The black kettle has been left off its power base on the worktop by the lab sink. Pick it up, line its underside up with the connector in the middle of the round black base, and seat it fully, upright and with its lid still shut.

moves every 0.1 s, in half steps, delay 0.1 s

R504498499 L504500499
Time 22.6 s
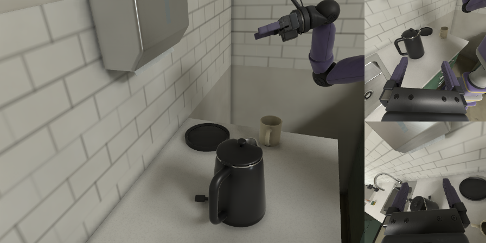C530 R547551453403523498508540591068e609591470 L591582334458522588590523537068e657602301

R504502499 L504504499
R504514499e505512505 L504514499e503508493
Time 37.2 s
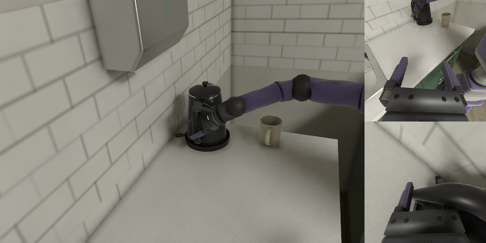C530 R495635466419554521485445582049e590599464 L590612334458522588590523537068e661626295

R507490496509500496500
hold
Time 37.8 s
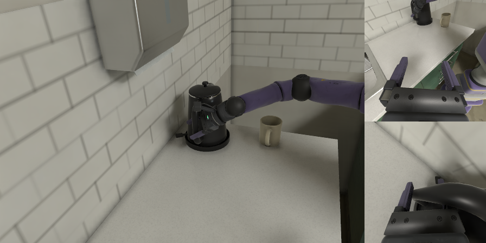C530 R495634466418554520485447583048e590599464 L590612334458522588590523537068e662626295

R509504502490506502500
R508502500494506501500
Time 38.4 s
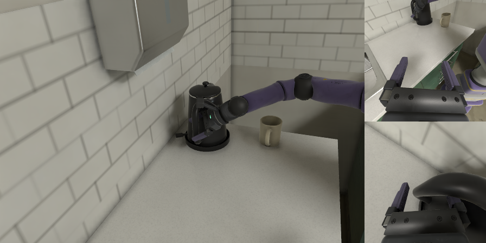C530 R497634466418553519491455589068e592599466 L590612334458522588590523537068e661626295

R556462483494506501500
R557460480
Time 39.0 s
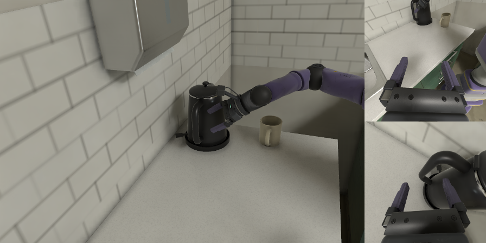C530 R514622460418554521495458591068e604595475 L591612334458522588590523537068e661626295

R513490491
R505496497
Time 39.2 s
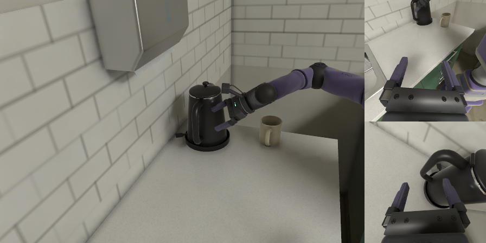C530 R517620458418554521495458591068e605595475 L591612334458522588590523537068e661626295

hold
hold
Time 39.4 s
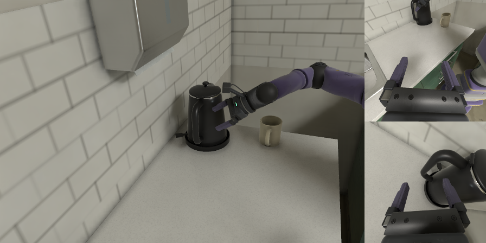C530 R517620458418554521495458591068e605595475 L590612334458522588590523537068e661626295

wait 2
R504496497
R503496495
hold
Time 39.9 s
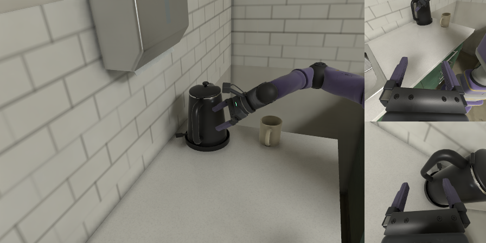C530 R517620458418554521495458591068e605595475 L591612334458522588590523537068e661626295

R504498497
hold
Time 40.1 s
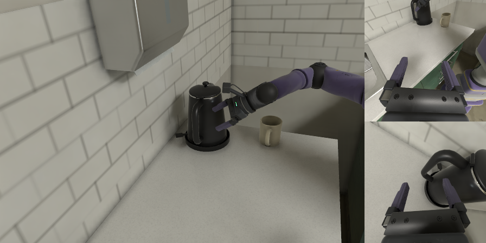C530 R517620457418554521495458591068e605595475 L591612334458522588590523537068e661626295

hold
hold
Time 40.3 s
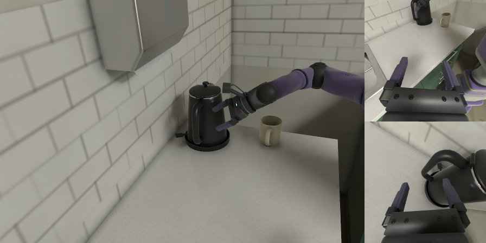C530 R517620457418554521495458591068e605595475 L591612334458522588590523537068e661626295

hold
hold
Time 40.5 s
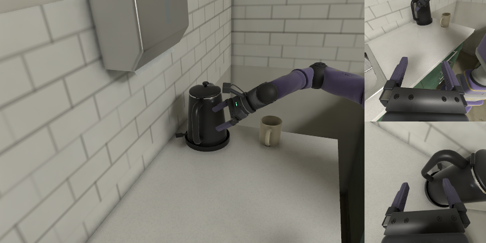C530 R517620457418554521495458591068e605595475 L591612334458522588590523537068e661626295

hold
hold
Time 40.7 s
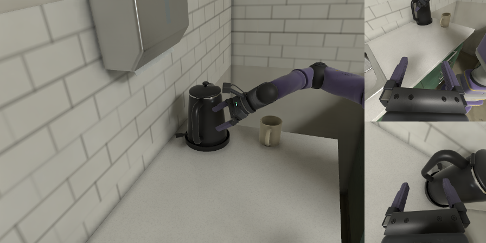C530 R517620457418554521495458591068e605595475 L591612334458522588590523537068e661626295

hold
hold
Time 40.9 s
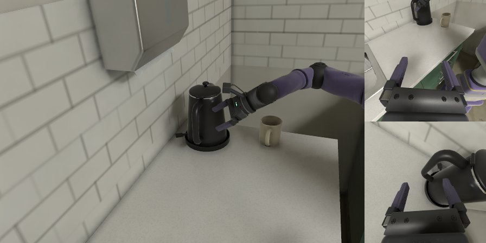C530 R517620457418554521495458591068e605595475 L591612334458522588590523537068e661626295

done
